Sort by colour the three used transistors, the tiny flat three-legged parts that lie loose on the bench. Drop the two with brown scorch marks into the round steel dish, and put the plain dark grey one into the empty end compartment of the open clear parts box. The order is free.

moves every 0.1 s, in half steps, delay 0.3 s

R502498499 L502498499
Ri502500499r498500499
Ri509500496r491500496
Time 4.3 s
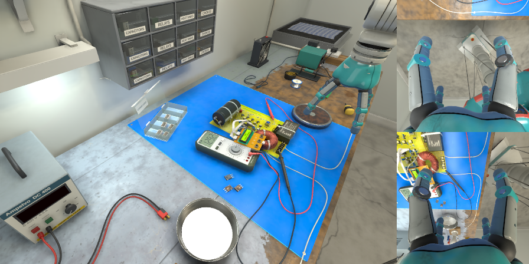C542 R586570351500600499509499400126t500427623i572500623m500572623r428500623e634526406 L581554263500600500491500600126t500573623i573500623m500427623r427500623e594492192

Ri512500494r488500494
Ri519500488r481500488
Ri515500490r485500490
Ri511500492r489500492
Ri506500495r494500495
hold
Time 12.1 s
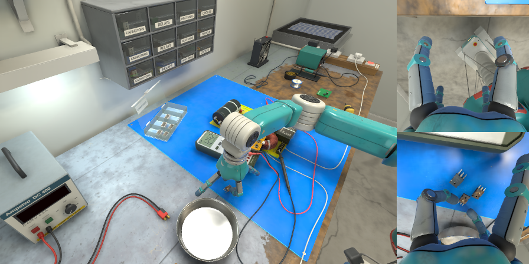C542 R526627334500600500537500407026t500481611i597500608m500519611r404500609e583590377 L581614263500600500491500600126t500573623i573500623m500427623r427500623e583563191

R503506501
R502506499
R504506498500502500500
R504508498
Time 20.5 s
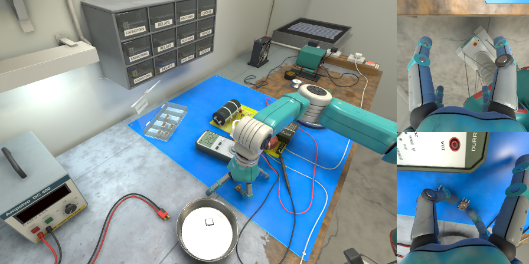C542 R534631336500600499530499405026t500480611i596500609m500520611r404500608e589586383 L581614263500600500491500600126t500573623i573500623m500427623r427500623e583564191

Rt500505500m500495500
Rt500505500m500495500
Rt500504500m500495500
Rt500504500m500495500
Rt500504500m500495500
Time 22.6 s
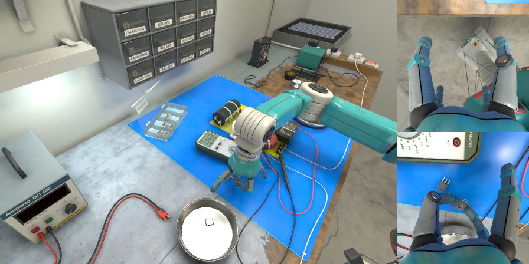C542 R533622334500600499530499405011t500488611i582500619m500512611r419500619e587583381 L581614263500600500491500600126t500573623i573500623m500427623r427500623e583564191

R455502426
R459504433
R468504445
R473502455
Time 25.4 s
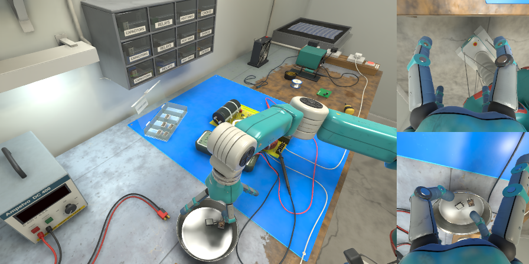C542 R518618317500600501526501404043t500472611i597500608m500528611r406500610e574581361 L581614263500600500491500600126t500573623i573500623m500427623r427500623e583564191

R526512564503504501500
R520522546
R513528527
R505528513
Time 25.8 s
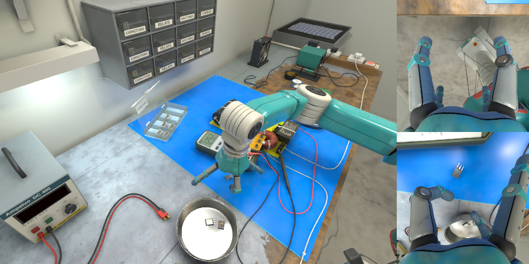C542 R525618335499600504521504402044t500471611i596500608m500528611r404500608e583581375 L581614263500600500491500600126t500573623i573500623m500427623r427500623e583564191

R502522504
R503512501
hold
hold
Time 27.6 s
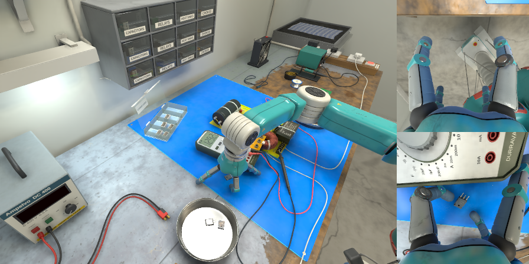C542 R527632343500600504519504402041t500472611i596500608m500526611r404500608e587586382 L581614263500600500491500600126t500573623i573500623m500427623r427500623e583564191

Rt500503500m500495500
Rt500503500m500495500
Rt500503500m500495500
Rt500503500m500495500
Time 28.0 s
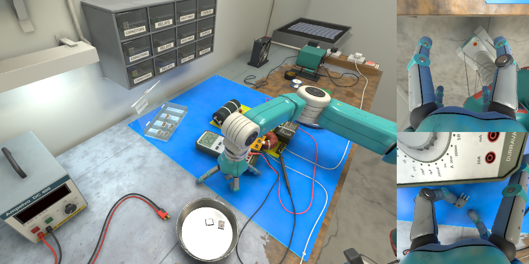C542 R527632343500600504519504402031t500477611i596500608m500521611r404500608e587586382 L581614263500600500491500600126t500573623i573500623m500427623r427500623e583564191

Rt500504500m500495500
Rt500504500m500495500
Rt500504500m500495500
Rt500504500m500495500
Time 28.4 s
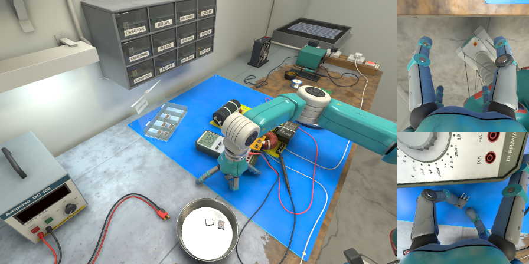C542 R527632343500600504519504402021t500481611i596500608m500515611r404500608e587586382 L581614263500600500491500600126t500573623i573500623m500427623r427500623e583564191

Rt500504500m500495500
Rt500500499m500498498
Rt500502498i498500502m500495496r503500503
Rt500503497i495500504m500494495r505500504
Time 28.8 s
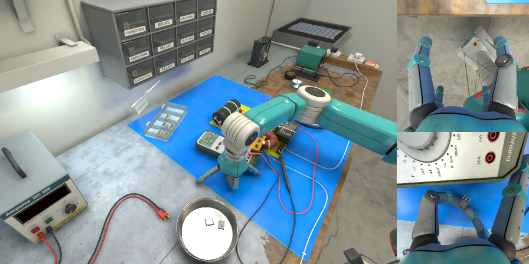C542 R527632343500600504519504402013t500485611i596500608m500511612r404500608e587586382 L581614263500600500491500600126t500573623i573500623m500427623r427500623e583564191

Rt500504498i493500505r505500504
Ri494500504m500495497r505500504
Ri495500504r505500504
Ri494500504r505500504
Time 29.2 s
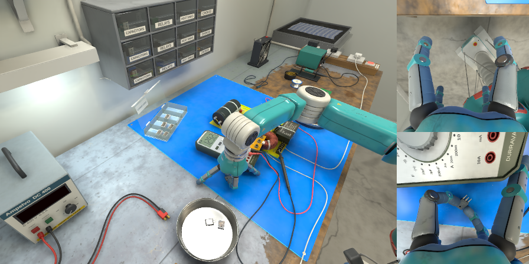C542 R527632343500600504519504402011t500485610i593500611m500510610r407500611e587586382 L581614263500600500491500600126t500573623i573500623m500427623r427500623e583564191

R502492499r506500504
R503478496
R501456497i494500503r504500502
R499436498i494500503r504500502
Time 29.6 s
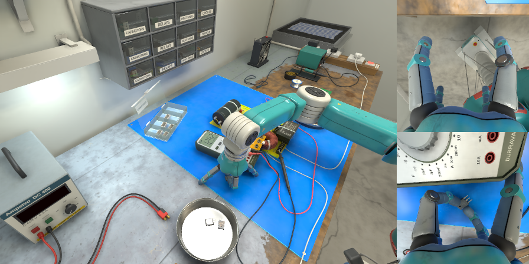C542 R527631343500600505519505402011t500485611i588500615m500510611r412500615e587586382 L581614263500600500491500600126t500573623i573500623m500427623r427500623e583564191

R494426510502498504500r504500502
R485426531506494506500
R476438552511488508500
R471458564517482511500
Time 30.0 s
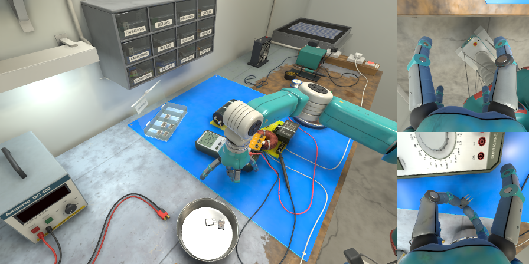C542 R527621342499600505519505402011t500486611i581500619m500510611r418500618e587582381 L581614263500600500491500600126t500573623i573500623m500427623r427500623e583564191

R468478570522478515500
R466488576523476517500
R466492576523476517500
R466494576523478517500
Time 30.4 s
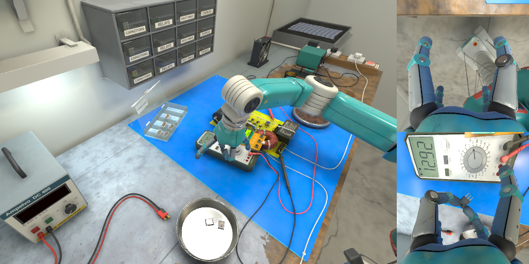C542 R522611352493599512527514405011t500486611i579500620m500510611r420500619e587577380 L581614263500600500491500600126t500573623i573500623m500427623r427500623e583563191

R466494576522478515500
R466494576522476515500
R466494576523476517500
R467494577523476517500
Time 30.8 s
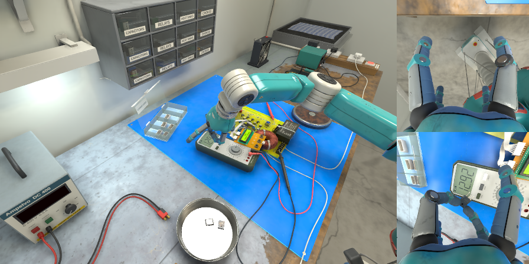C542 R512609371475593528541536416011t500486611i579500620m500510611r420500619e591576384 L581614263500600500491500600126t500573623i573500623m500427623r427500623e583564191

R467494577522476515500
R468494575522478515500
R466494576523478517500
R467494577522476515500
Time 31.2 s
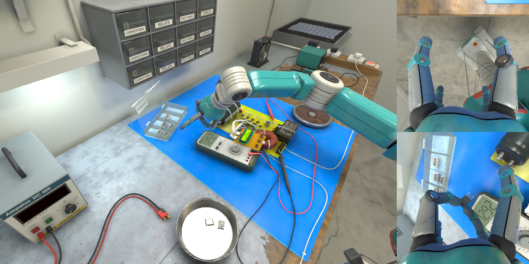C542 R504608389459583537550554433011t500486611i579500620m500510611r420500619e595576388 L581614263500600500491500600126t500573623i573500623m500427623r427500623e583564191

R466496576522476515500e512506509
R466498576523478517500e504508507
R462502573519480515500e494514497
R460512565513484511500
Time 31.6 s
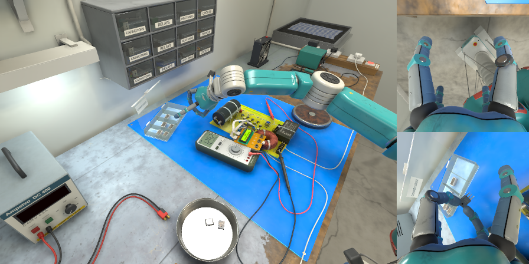C542 R495607406443571541553570452011t500486611i579500620m500510611r420500619e598578390 L581614263500600500491500600126t500573623i573500623m500427623r427500623e583564191

R460516552507492508500
R464520538
R472520524
R481516515500500500500
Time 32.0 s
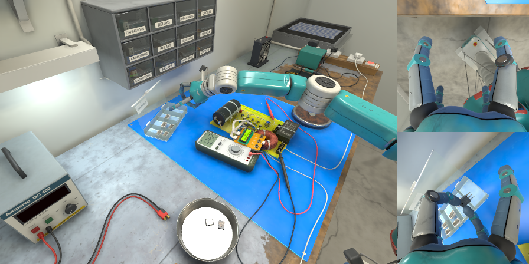C542 R486609421431560541551580469011t500486611i579500620m500510611r420500619e596581390 L581614263500600500491500600126t500573623i573500623m500427623r427500623e583563191

R491510509
hold
hold
hold
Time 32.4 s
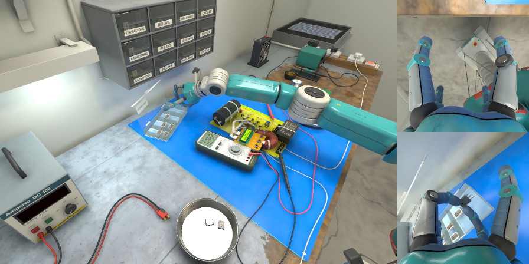C542 R480613426430559540551580469011t500486611i579500620m500510611r420500619e587586381 L581614263500600500491500600126t500573623i573500623m500427623r427500623e583563191

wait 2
R497502495
R492508490
R492512490
R497510495m500497498r501500501
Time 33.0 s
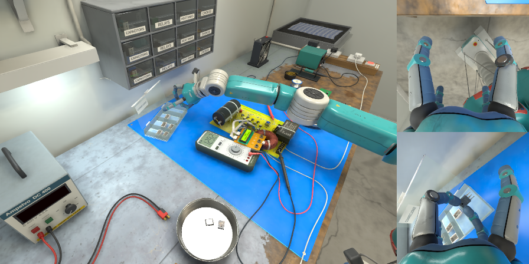C542 R480614426430559541551581469011t500486611i579500620m500510611r420500619e586586380 L581614263500600500491500600126t500573623i573500623m500427623r427500623e583563191

Rt500501499m500499499r501500500
Rt500499500m500501500r500500499
Rt500497500m500502500r499500500
Rt500496500m500504500
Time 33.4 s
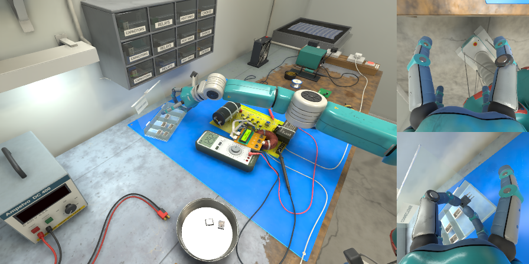C542 R478616424430559541551581469011t500486611i579500620m500510611r420500620e584587378 L581614263500600500491500600126t500573623i573500623m500427623r427500623e583563191

Ri506500497m500507500r494500497
Rt500499500i510500494r490500494
Ri511500493r489500492
Ri510500493r491500493
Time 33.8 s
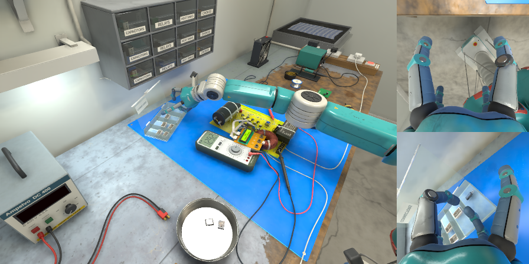C542 R478616424430559541551581469016t500483611i579500620m500512611r418500619e584588378 L581614263500600500491500600126t500573623i573500623m500427623r427500623e583563191

Ri507500495r493500495
Ri505500496
Ri503500497
hold
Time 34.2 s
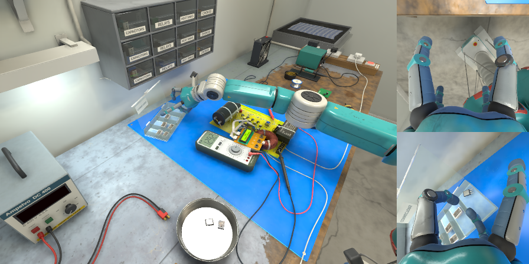C542 R478616424430559541551581469022t500482611i591500612m500517611r408500612e584588378 L581614263500600500491500600126t500573623i573500623m500427623r427500623e583563191

R502496499t500496501i502500499m500505501r498500498
R505486497t500488501i501500500m500513501
R511472494i501500500m500513500
R520458491
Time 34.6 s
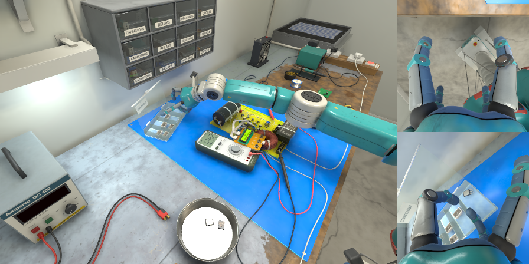C542 R478616424430559541551581469022t500482611i595500609m500517611r406500610e584588378 L581614263500600500491500600126t500573623i573500623m500427623r427500623e583563191

R528450485m500504500
R540446478
R548444471i501500499
R553452471
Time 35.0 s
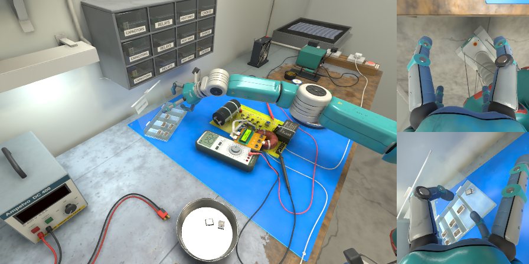C542 R481612423430559541551581469044t500471612i596500609m500529611r406500610e588585382 L581614263500600500491500600126t500573623i573500623m500427623r427500623e583563191

R548460471
R541468475
R534472479
R526478486
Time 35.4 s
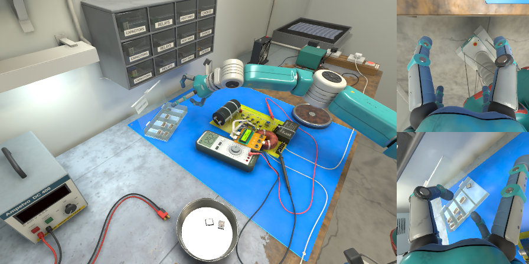C542 R492601416431559541551580469047t500470612i595500609m500530611r406500610e600578392 L581614263500600500491500600126t500573623i573500623m500427623r427500623e583563191

R519484489501500502500
R511490494
hold
hold
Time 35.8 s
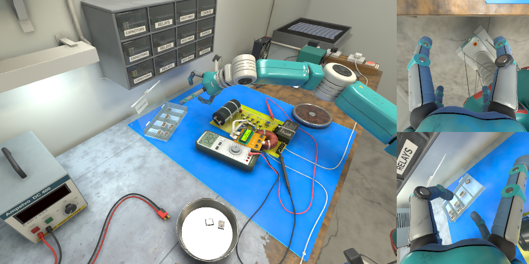C542 R499596412431559541551580469047t500470612i595500610m500530611r406500610e607574396 L581614263500600500491500600126t500573623i573500623m500427623r427500623e583563191

hold
hold
hold
hold
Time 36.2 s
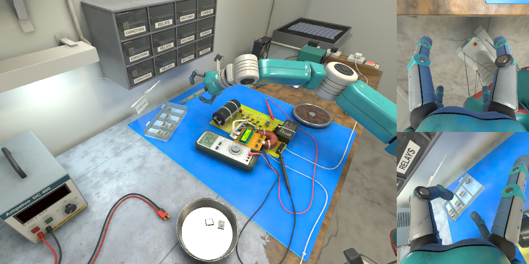C542 R499595412430559541550581469047t500470612i595500610m500530611r406500610e608573396 L581614263500600500491500600126t500573623i573500623m500427623r427500623e583563191

hold
hold
hold
hold
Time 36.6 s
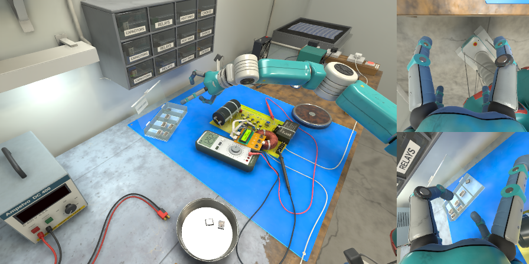C542 R499595412430559541550581469047t500470612i595500610m500530611r406500610e608573396 L581614263500600500491500600126t500573623i573500623m500427623r427500623e583563191

done
